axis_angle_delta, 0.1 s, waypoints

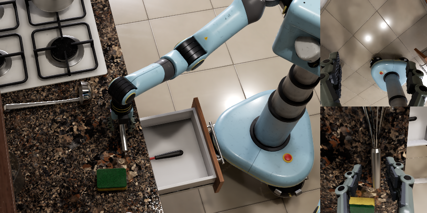R 627 -449 479, 5 1 -100, -65 76 -2, 44. L 615 241 400, 0 0 -100, 0 -100 0, 104. Camera 1255 -41 2103, -42 -18 -89, -51 86 6

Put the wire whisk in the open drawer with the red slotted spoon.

right position: 0.1 0.3 -1.2; rotation: -0.02 0.99 -0.10 4.8
left position: -0.1 0.0 0.0; rotation: -0.89 0.46 0.01 0.1
